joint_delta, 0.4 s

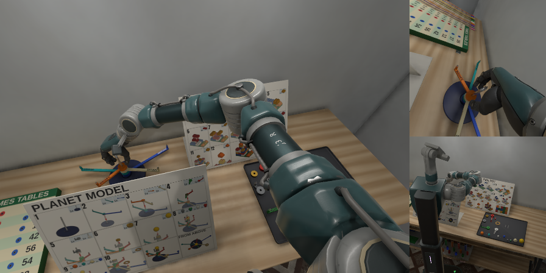R joints 78 17 -105 69 98 -33 -9, 601 90 102, -10 5 -99, 53 85 -1, 35, tips 14 22 124, 24 72 125, 7 72 126, -10 40 66, -22 39 59. Torso joints 746. Base. Head -24 50. Camera 126 -34 703, 59 -26 -77, -41 -91 0

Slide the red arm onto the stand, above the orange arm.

R584518466584442494606499t500500500i500500500m500500500r500500500l500500500 T505 B500500500
